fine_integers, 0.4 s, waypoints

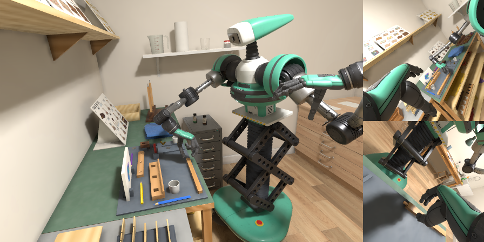R 481 51 821, 7 25 -96, -96 29 0, 27, tips 15 26 125, 23 68 125, 6 68 126, -10 40 66, -21 39 59. L 290 432 1110, 28 -40 -87, -49 72 -49, 96, tips 15 12 123, 21 -106 124, 4 -106 125, -13 -107 122, -28 -104 102. Base. Camera 865 849 1315, -39 -86 -34, -90 44 -8
48062,5073,82148,-17361,23493,2364,2726,1517,2589,12472,2339,6787,12548,589,6843,12577,-991,4008,6636,-2144,3919,5946,29048,43203,110964,-8604,27645,-7277,9600,1509,1202,12308,2107,-10571,12421,399,-10625,12528,-1252,-10687,12156,-2813,-10441,10220,0,0,0

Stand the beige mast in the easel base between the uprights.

48122,4883,78742,-17485,23441,2253,2730,1525,2564,12477,2337,6776,12593,588,6840,12580,-975,4014,6675,-2099,3856,5856,29036,43199,110967,-8589,27634,-7263,9600,1509,1201,12308,2107,-10569,12422,399,-10624,12529,-1252,-10687,12155,-2814,-10441,10220,2,-2,0
